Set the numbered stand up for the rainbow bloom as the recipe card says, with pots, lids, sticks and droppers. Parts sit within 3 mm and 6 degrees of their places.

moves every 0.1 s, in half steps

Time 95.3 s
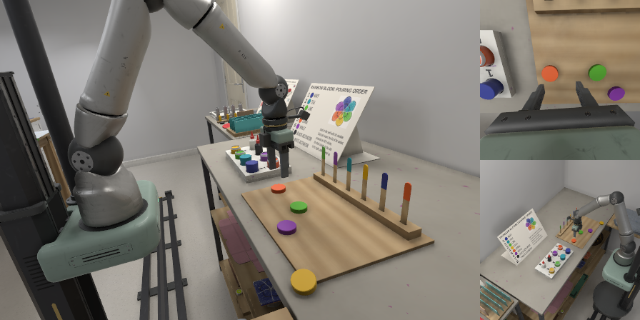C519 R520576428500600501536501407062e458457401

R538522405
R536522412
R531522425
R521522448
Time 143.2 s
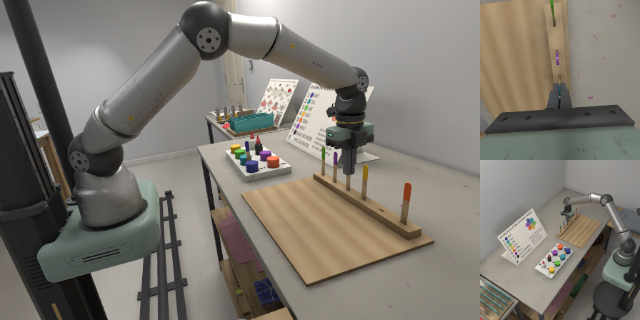C519 R565576417500600500596500529002e486483389

R497446505500502500500
R480434522502512499500
R462438542500522500500
R448454557500530500500
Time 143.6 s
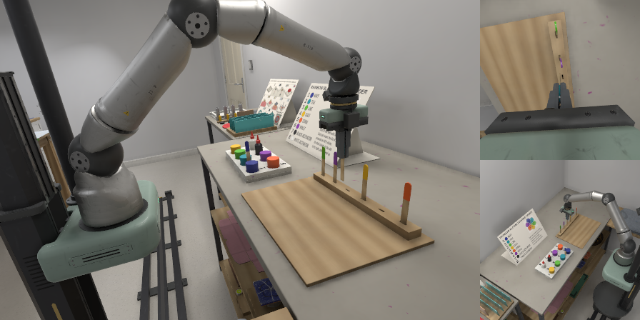C519 R560563422500600500598500521002e480475392

R445474565500536500500
R442486565500538500500
R440488566501536502500
R442488567501536502500
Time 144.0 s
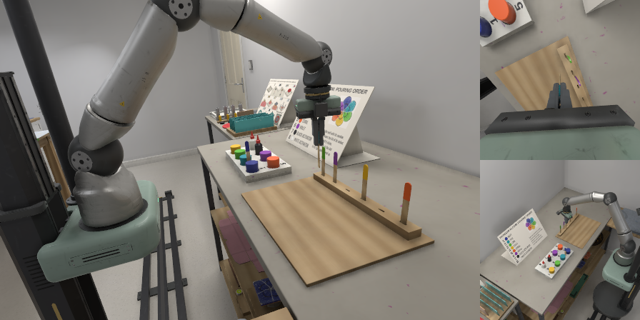C519 R548558436501600500600499493002e472467399

R443488566500538503500e472478529
R442490565498538501500e471480527
R442490565500536500500
R442488567500536500500
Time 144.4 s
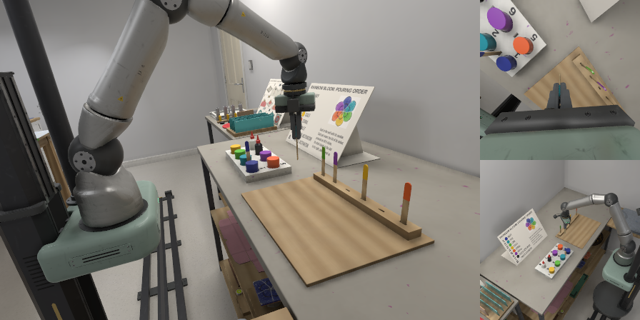C519 R535556451500600500594500465002e465462406

R440488566500536500500
R440490566501536502500
R442488565501538502500
R442490565500538500500
